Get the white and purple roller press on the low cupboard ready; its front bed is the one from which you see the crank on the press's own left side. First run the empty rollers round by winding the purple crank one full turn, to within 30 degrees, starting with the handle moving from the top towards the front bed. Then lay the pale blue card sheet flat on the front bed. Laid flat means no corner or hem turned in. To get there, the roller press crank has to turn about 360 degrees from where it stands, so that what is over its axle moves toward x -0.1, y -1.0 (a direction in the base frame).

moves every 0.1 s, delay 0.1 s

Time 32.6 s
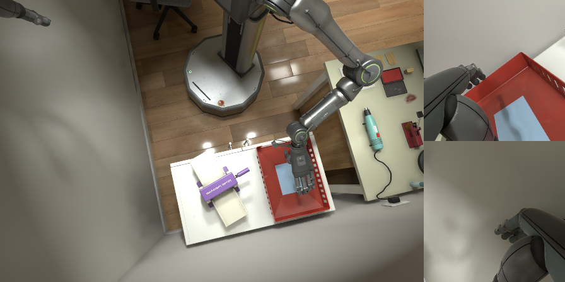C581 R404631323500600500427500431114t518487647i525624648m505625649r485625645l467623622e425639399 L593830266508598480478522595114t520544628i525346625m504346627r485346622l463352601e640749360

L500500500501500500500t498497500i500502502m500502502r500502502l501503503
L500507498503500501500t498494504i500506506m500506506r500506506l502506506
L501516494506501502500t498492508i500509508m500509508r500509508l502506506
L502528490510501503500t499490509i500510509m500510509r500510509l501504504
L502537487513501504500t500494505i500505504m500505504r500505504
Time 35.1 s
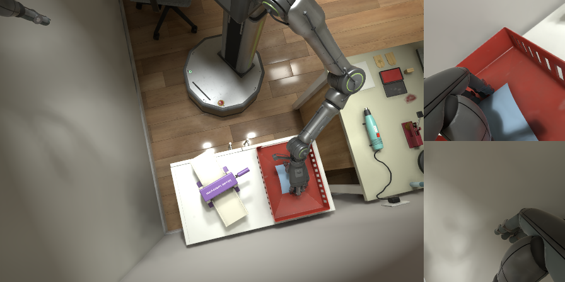C581 R404631323500600500427500431114t518487647i525624648m505625649r485625645l467623622e425639399 L594849260503600497479504598114t517522643i525377649m505374647r486382645l467383625e629760354

Lm500510502
Lm500509502
Lt501498501
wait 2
Lt500494502i500503501m500499500r499494500l500496498
Lt500487504i500506502m500501501
Lt501481505i500510503m500503501r500496500
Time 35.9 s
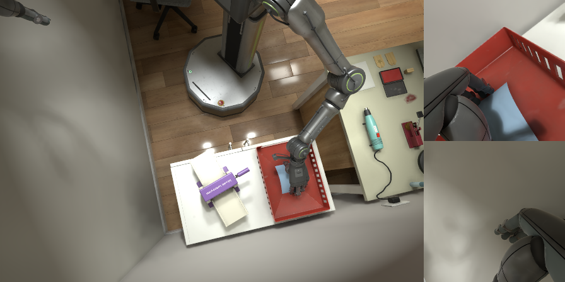C581 R404631323500600500427500431114t518487647i525624648m505625649r485625645l467623622e425639399 L593850261503600497479504598114t517521643i525375648m504373647r485381645l467382625e629760354

Lt501482504
L503507502t501483504m500506502r500501500
L503506502i500510503l500501500
L503504503t501487503
L502502504r500501500
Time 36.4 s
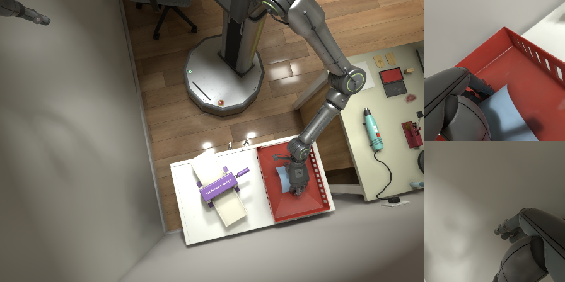C581 R404631323500600500427500431114t518487647i525624648m505625649r485625645l467623622e425639399 L593849261502600498479502598114t517512646i524379650m504374648r485380645l467383625e629759353

L502500504i500508502m500505501
L502499503t500489502r500501500
L502499503t500490502i500507501m500505501r500502500l499497499
Lt500485504i500513500m500510501r500505500l499499500
Li500512499r500507500l500502501
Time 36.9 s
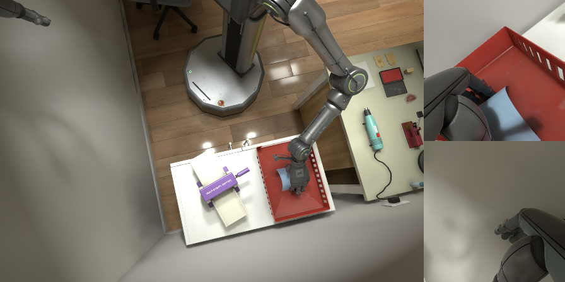C581 R404631323500600500427500431114t518487647i525624648m505625649r485625645l467623622e425639399 L594848261502600499479501598102t518503648i525387651m505379649r485382645l467384626e630758353

Lt500488502m500507500r500507500l500505502
Lt500490501i500505500m500503500r500506500
Lt500490500i500504500m500503500r500505500l500504502
Lt500493500i500503500
Lt501495500r500502500
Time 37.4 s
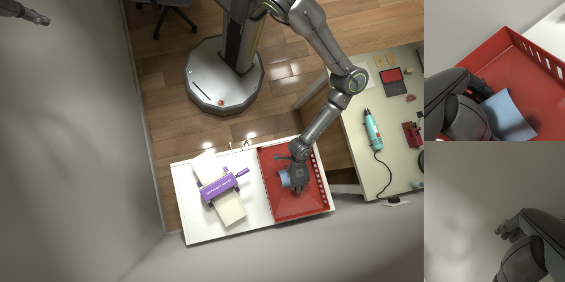C581 R404631323500600500427500431114t518487647i525624648m505625649r485625645l467623622e425639399 L594848261502600500478500598084t517495650i524397650m505389649r485392645l467390629e630758353

Lt501499500i500500499r500502500l500502501
Lt501500499r500502500
L500499502t500500499r500502500
Li500501500m500501500r500503500l500501500
L500498502t500498500i500502501m500502500r500504500l500503500
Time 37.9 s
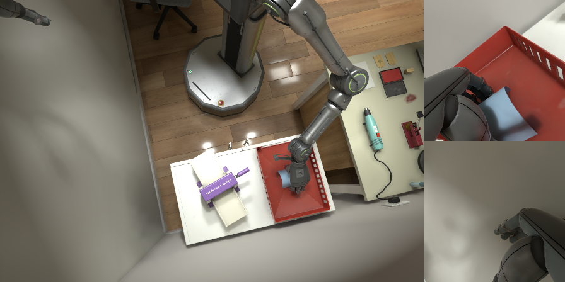C581 R404631323500600500427500431114t518487647i525624648m505625649r485625645l467623622e425639399 L594848261502600500478500598084t518496649i525396649m505390649r485395645l467393630e630758353

L500497502i500503500m500503500
L500495501
L500490501t500499500r500501500
L500483501t500498500m500501500r500502500l500501500
L500475501i500501500
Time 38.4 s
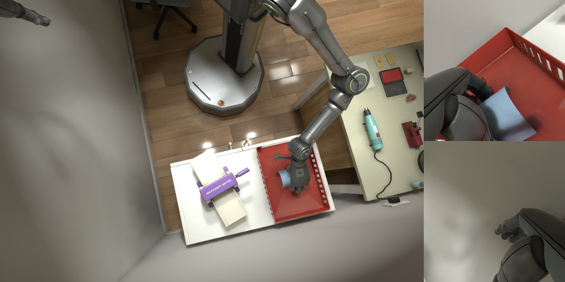C581 R404631323500600500427500431114t518487647i525624648m505625649r485625645l467623622e425639399 L594847261502600500478501598081t518495649i525399649m505393649r485398645l467396630e631757353

L500469502l500501500
L500473502i500502500m500501499r500501500l500501500
hold
Lm500501500r500501500l500501500
hold
